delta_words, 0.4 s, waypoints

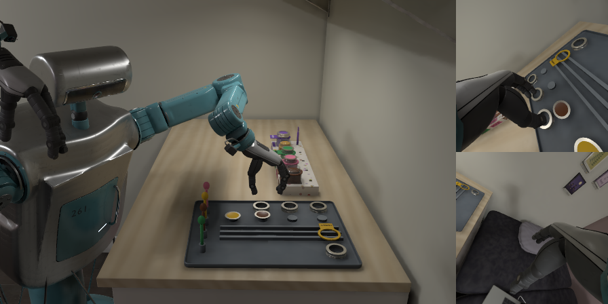R -292 206 591, 0 100 0, 88 0 -48, 96, tips 15 -12 123, 21 106 124, 4 106 125. L 103 492 1015, 2 100 0, -99 2 -14, 51, tips 15 -13 125, 24 -80 126, 7 -80 125. Base. Camera 566, 0 36 93, 100 0 0

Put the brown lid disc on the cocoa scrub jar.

R right 0 L left 14 down 28 near 33 ccw 3 open 1t500500500i500500500m500500500
